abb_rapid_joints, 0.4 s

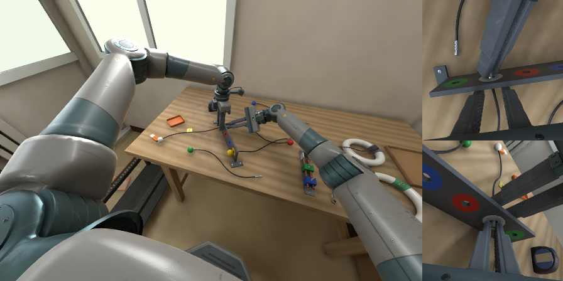R joints 68 4 -69 51 -64 61 -119, 708 192 47, -13 86 -49, 61 46 64, 8. L joints 103 32 -116 85 -77 72 -5, 684 224 56, 0 0 -100, -80 -60 0, 30. Torso joints 631. Camera 130 34 556, 63 28 -73, 40 -92 0
T_ROB_R: MoveAbsJ [67.7,4.1,-69.0,51.4,-63.8,60.6,-119.2], vmax, fine, tool0;
T_ROB_R: g_MoveTo 7.7;
T_ROB_L: MoveAbsJ [102.9,32.1,-116.5,85.2,-77.0,71.9,-4.5], vmax, fine, tool0;
T_ROB_L: g_MoveTo 29.8;
Set_torso [630.9];

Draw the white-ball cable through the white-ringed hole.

T_ROB_R: MoveAbsJ [67.8,4.1,-68.7,50.4,-63.5,61.3,-120.0], vmax, fine, tool0;
T_ROB_R: g_MoveTo 0.0;
T_ROB_L: MoveAbsJ [104.1,33.1,-116.2,86.3,-76.6,72.9,-4.5], vmax, fine, tool0;
T_ROB_L: g_MoveTo 29.7;
